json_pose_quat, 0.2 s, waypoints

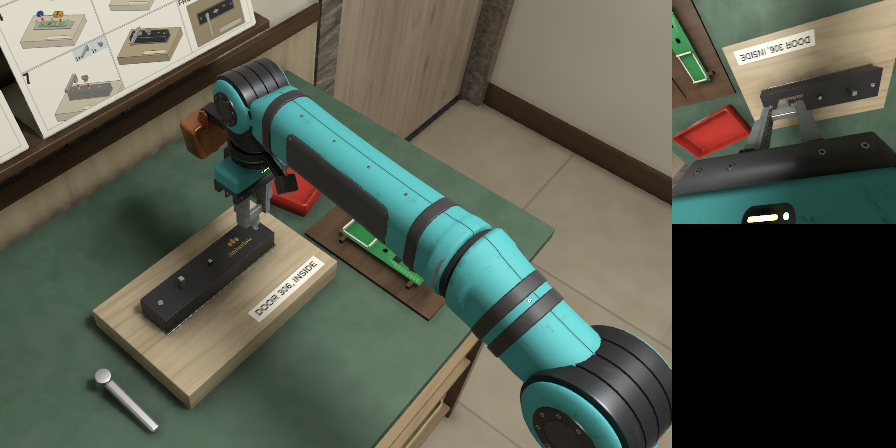R 796 -56 179, 0 1 -100, -6 100 1, 33. Base. Camera 249 427 992, 41 -52 -75, -72 -69 8
{"arm": {"position": [0.796, -0.056, 0.179], "rotation": [0.001, -0.032, 0.999, 0.003], "gripper": 0.033}, "base": [0.000, 0.000, 0.000]}

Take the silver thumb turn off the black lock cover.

{"arm": {"position": [0.775, -0.112, 0.162], "rotation": [0.001, -0.032, 0.999, 0.001], "gripper": 0.000}}
